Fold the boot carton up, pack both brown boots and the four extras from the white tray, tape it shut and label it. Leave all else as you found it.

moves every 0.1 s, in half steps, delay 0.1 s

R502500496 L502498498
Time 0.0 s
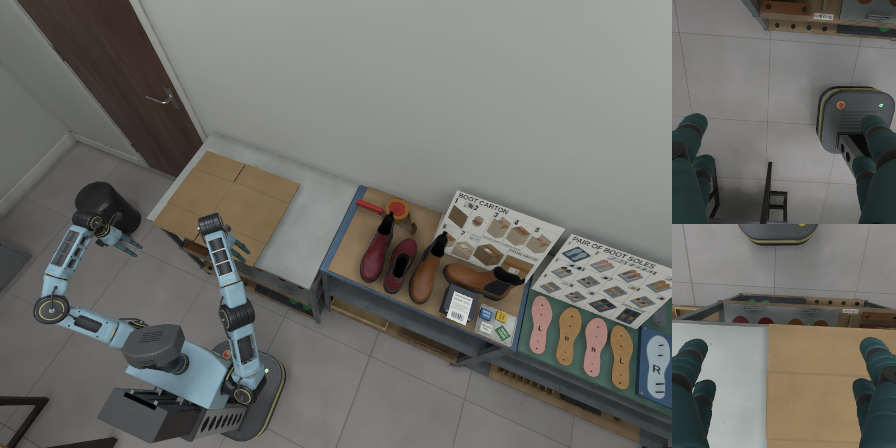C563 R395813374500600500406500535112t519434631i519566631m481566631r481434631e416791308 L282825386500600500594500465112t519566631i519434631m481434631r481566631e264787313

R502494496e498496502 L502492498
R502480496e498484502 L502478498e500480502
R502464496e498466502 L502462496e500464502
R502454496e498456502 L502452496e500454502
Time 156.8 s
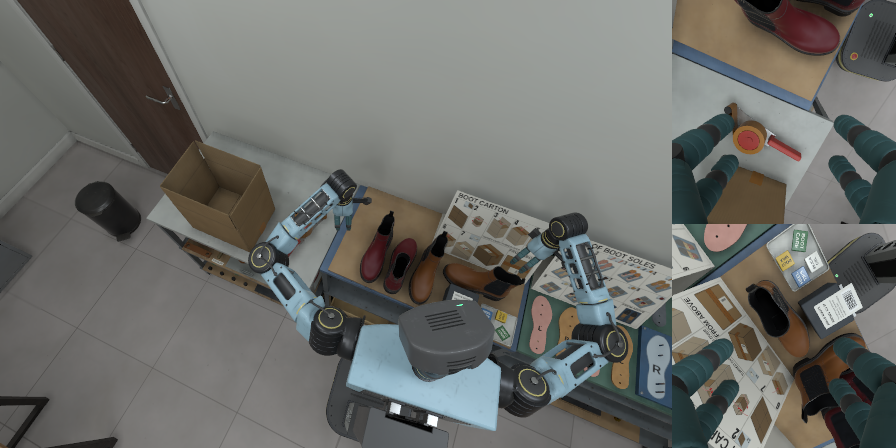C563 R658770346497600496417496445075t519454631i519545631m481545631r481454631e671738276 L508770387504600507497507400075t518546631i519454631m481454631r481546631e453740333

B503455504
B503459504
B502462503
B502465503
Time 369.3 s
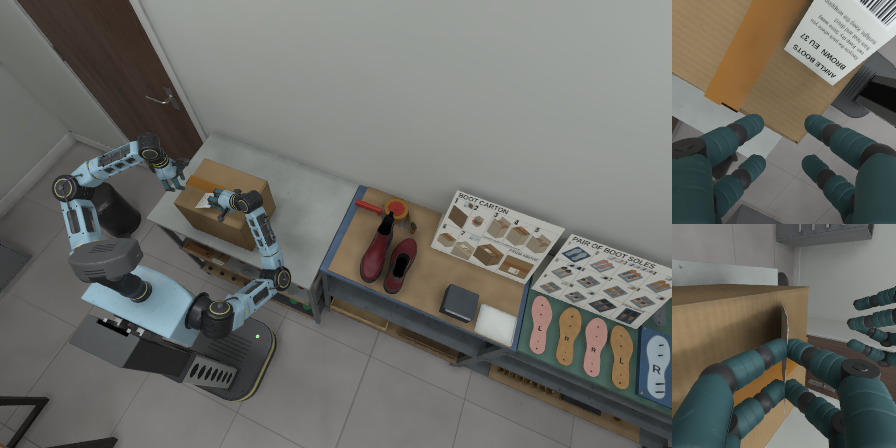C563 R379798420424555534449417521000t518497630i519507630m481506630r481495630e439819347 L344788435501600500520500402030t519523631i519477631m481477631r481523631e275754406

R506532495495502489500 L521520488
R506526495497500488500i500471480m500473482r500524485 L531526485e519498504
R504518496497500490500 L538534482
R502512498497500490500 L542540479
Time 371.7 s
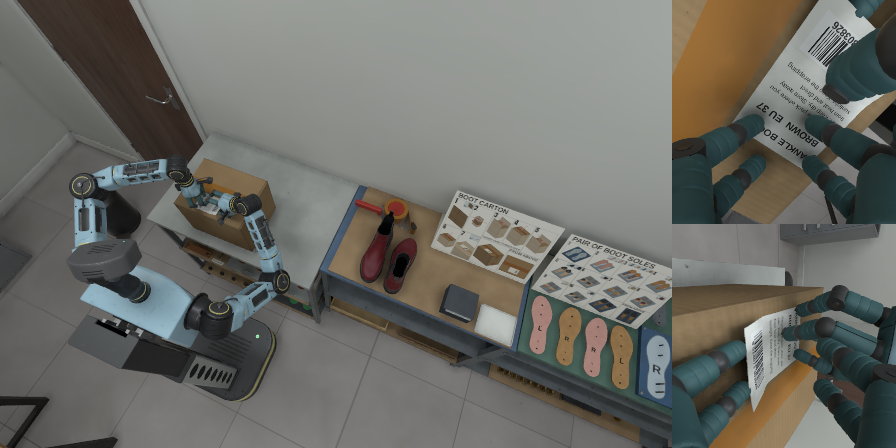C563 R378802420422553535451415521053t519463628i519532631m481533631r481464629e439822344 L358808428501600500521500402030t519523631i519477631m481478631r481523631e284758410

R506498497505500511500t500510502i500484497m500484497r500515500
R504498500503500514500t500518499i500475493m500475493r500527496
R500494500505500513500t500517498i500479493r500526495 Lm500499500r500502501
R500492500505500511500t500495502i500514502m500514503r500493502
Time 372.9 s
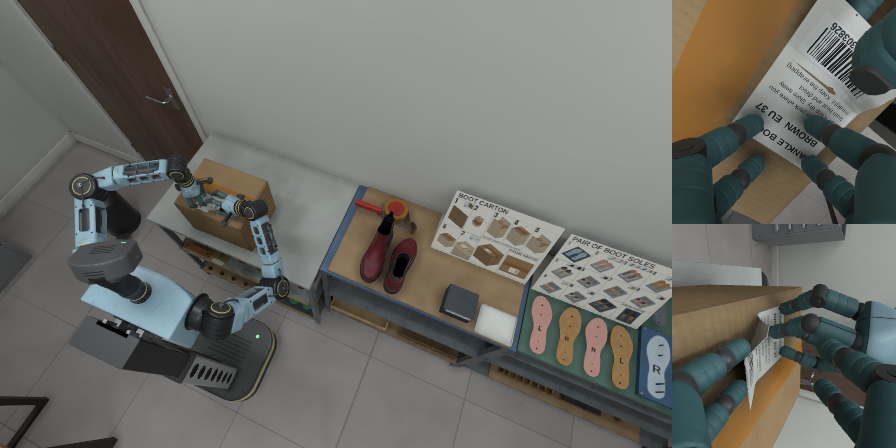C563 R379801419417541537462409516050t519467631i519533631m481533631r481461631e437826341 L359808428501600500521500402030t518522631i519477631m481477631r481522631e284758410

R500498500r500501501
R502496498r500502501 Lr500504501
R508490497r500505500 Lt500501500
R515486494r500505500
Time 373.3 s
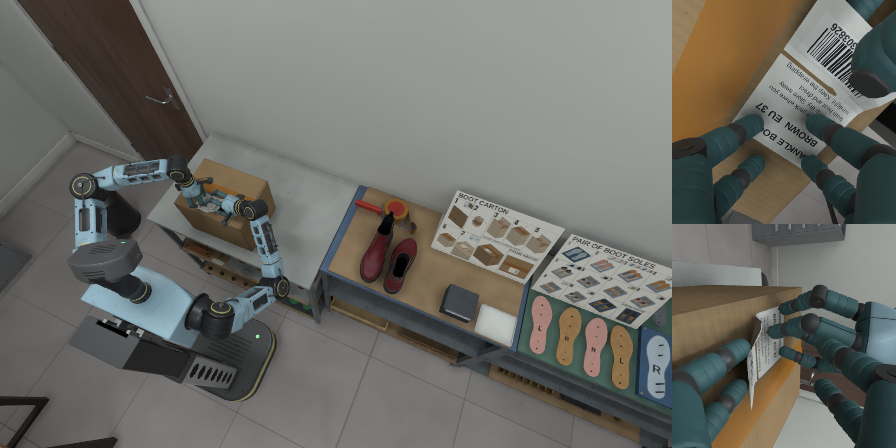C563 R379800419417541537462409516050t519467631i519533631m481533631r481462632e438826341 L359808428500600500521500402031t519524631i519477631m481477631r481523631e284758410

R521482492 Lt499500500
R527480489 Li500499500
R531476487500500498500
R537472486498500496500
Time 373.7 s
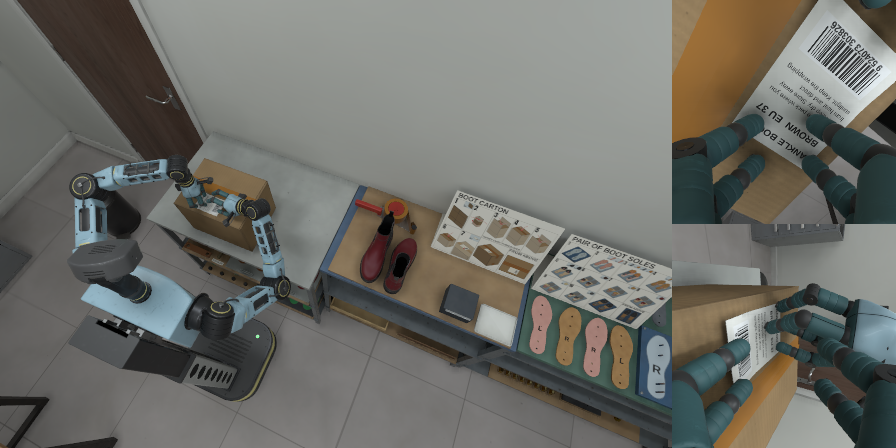C563 R383797418417541537462409516050t519467631i519533631m481533631r481466632e440824341 L359808428501600500521500402031t519524631i519477631m481477631r481523631e284758410

R542468483497500492500 Lm500501500r500504502
R550466478495498489500 L500510498t500499500
R560464475494498485500 L500502498
R569464470492500483500 L500494498r500505502
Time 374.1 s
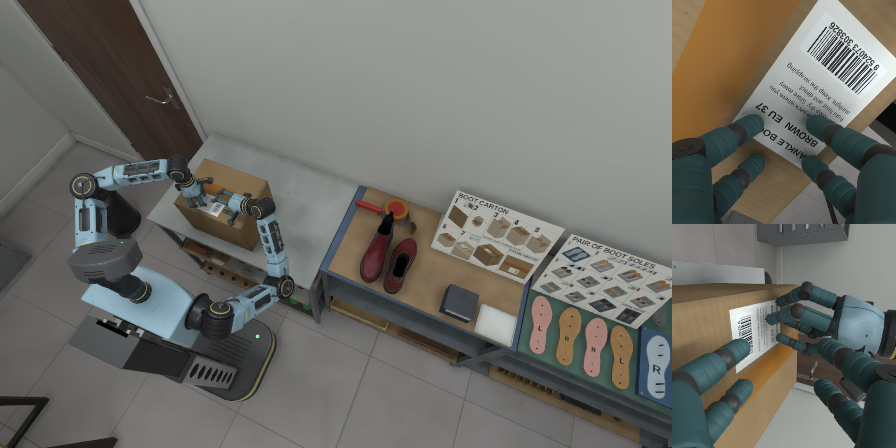C563 R390792415419546536458411518050t519467631i519533631m481533631r481466632e445819341 L359808428500600500521500402031t518524631i519477631m481477631r481522631e284758410

R581466465492500481500 L502478498
R588470460492500479500 L502462498
R586474458492500479500e550448478 L500452496r500499499e507476493
R578480461492500481500e555442470 L500454496i500501500r500497498
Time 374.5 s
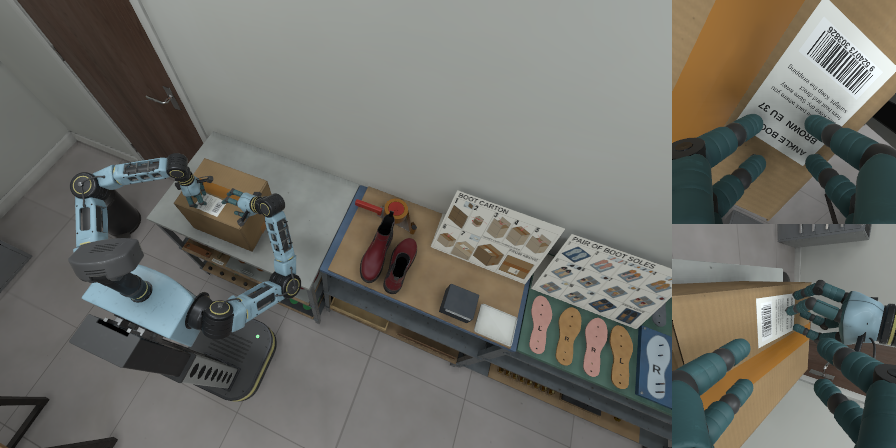C563 R405787409424556534448417522050t519467631i519533631m481533631r481466632e452812339 L359805428500600500521500402031t518523631i519476631m481477631r481527633e285756410

R561486471492500485500e549448469 L500464496
R544490479495500490500e534462476 L500474496
R525494489e517478488 Lr500499500
R510498495
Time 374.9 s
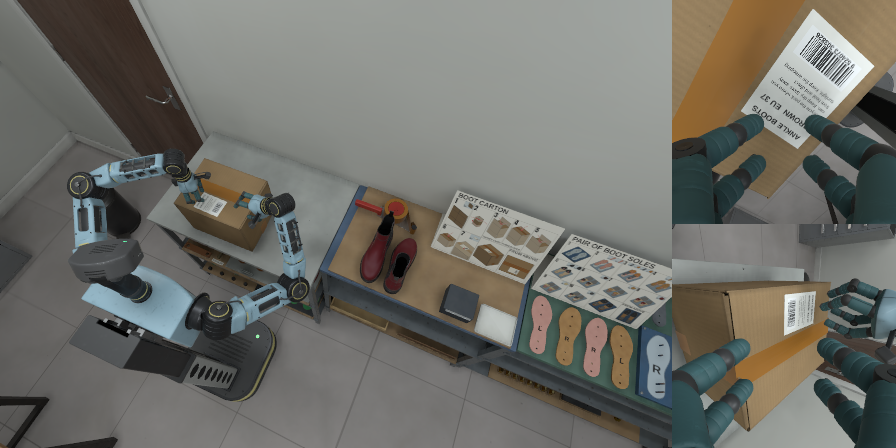C563 R415784405429563532442423525050t519467631i519533631m481533631r481466632e459804335 L359799428500600500521500402030t518523631i519477631m481477631r481523631e285754409

hold
hold
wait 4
R496500498 L500500498
hold
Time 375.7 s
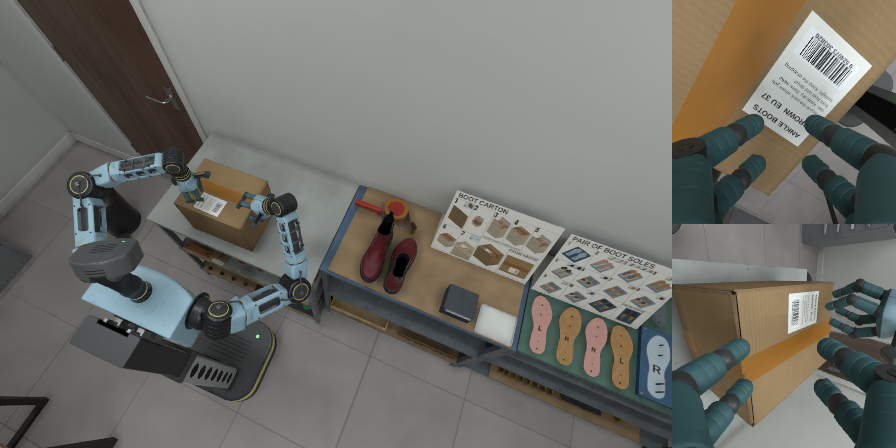C563 R416784404430564531441423525050t519467631i519533631m481533631r481466632e459804334 L359798428500600500521500402030t518523631i519477631m481477631r481523631e285754409

hold
hold
L510504495
L521508490
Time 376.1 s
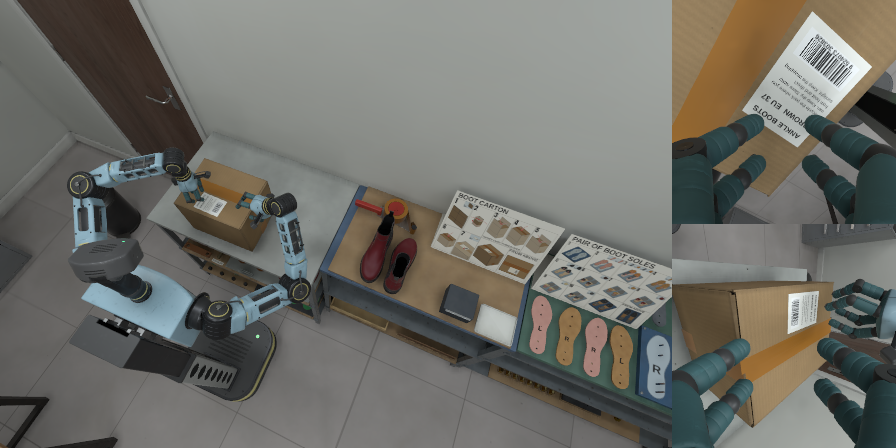C563 R415784405430564531441423525050t519467631i519533631m481533631r481466632e459804334 L360799428500600500521500402030t518523631i519477631m481477631r481523631e286754409

L540516482
L556524476
L560534475
L554538478
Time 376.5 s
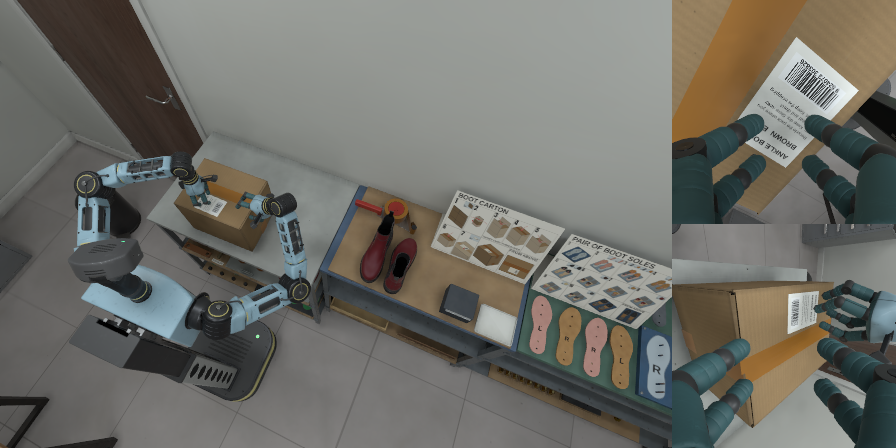C563 R416784405430564531441423525050t519467631i519533631m481533631r481466632e459804334 L368802425500600500521500402030t518523631i519477631m481477631r481523631e293754410

L536538484
L519530490
hold
R498498498500500498500 L498500496
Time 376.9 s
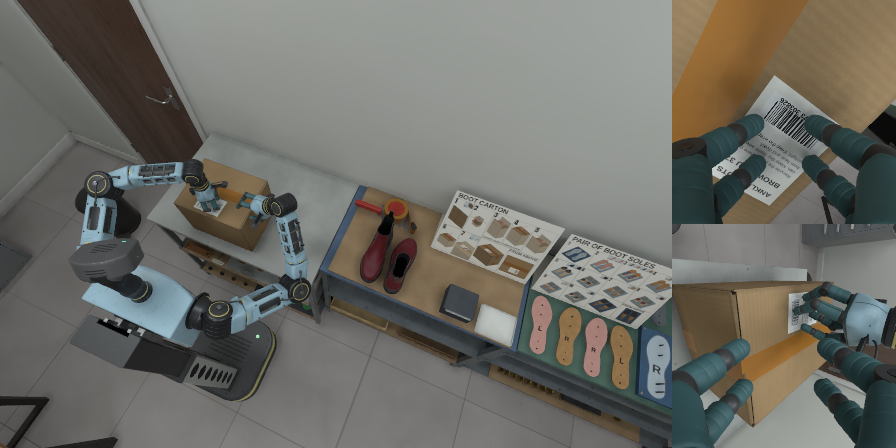C563 R416784405430564531441423525050t519467631i519533631m481533631r481466632e459804334 L373808423500600500521500402030t518523631i519477631m481477631r481523631e297757410

L494478497500502500500
L489460495500504500500t500506500i500494500m500494500r500506500
R498500496 L479446492500512496500t500510500i500490500m500490500r500510500e481478492
L464438488499518494500
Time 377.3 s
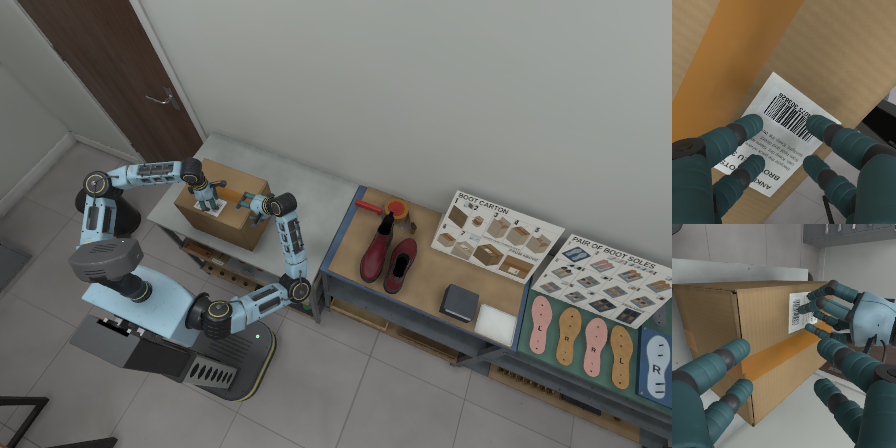C563 R416784405430564531441423525050t519467631i519533631m481533631r481466632e459804334 L372803422501600500518500402039t518528631i519473631m481473631r481527631e296755410

L448434484499528490500m500494500
L433434479499536488500
L425434478498540486500
L421434476498542486500
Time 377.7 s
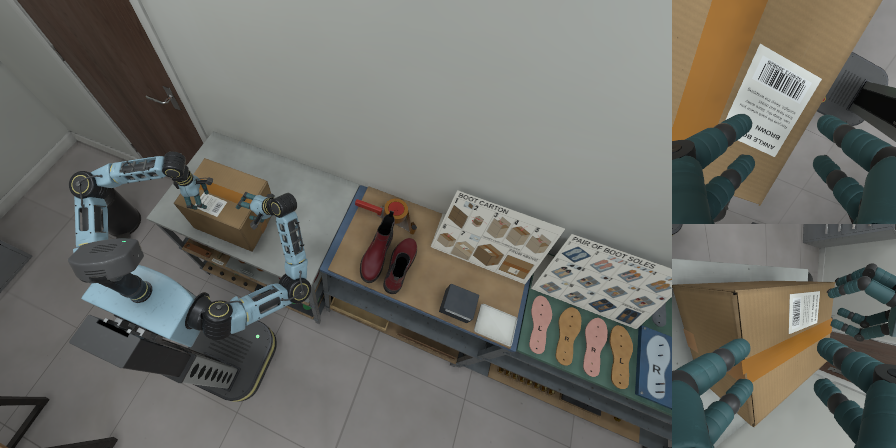C563 R416784404430564531441423525050t519467631i519533631m481533631r481466632e459804334 L362792419508600499499499400049t518533631i519468631m481468631r481533631e284753408

L421434474498544486500
L423436474498544486500
L429442476497540488500
L437448479497536488500
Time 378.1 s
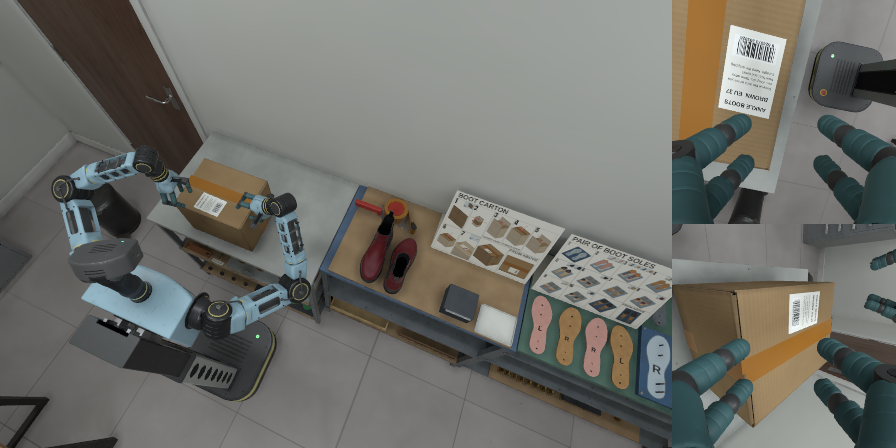C563 R416784404430564531441423525050t519467631i519533631m481533631r481466632e459804334 L350781415516599496474500403049t518533631i519468631m481468631r481533631e271754405

L452460483497528492500
L467472490499518494500
L481486494500510498500
hold
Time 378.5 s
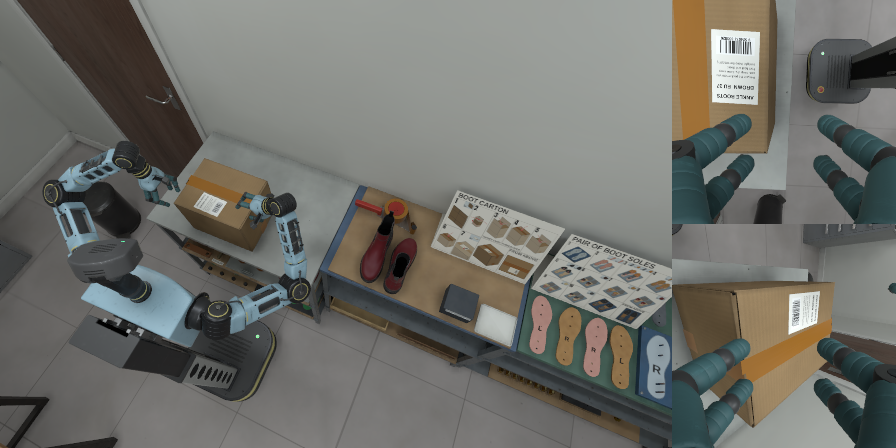C563 R415784404430564531441423525050t519467631i519533631m481533631r481466632e459804334 L343775413519598493462501408049t518533631i519468631m481468631r481533631e265755403

L498498496
hold
hold
hold
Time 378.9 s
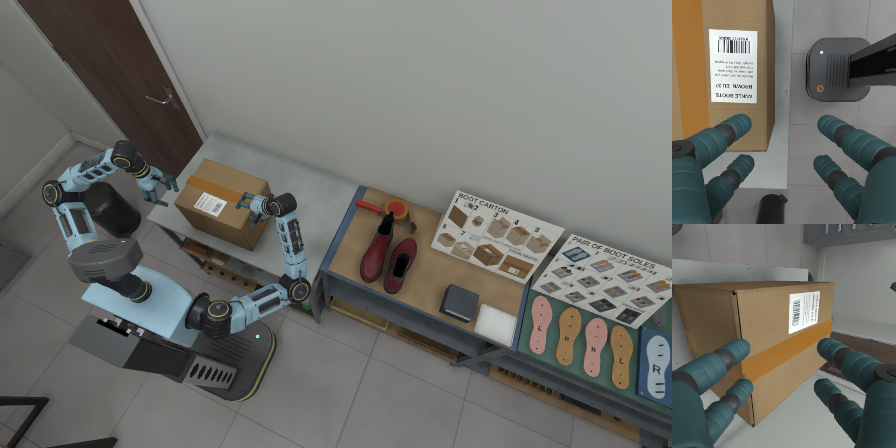C563 R416785404430564531441423525050t519467631i519533631m481533631r481466632e459804334 L343775413519598492461500408049t518533631i519468631m481468631r481533631e265755403

hold
hold
hold
hold
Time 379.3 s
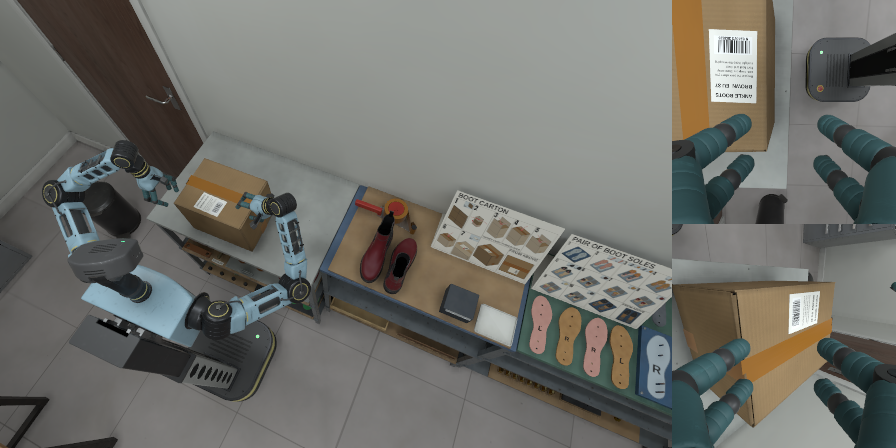C563 R416784404430564531441423525050t519467631i519533631m481533631r481466632e459804334 L343775413519598492461500408049t518533631i519468631m481468631r481533631e265755403

done
